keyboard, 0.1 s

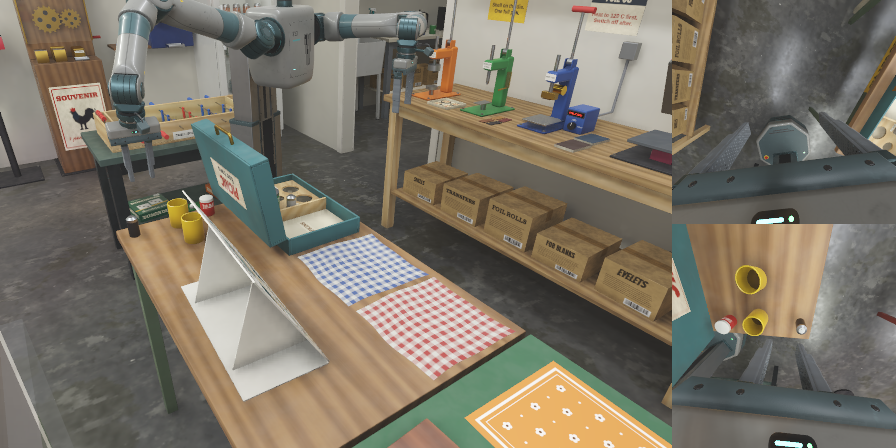R -547 526 1227, -11 97 20, -86 1 -51, 44. L 250 434 1699, 0 100 0, -43 0 -90, 128. Base. Camera 1526, 1 48 88, 100 -2 0

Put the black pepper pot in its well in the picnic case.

R> a12 f20 s3 k1 e1
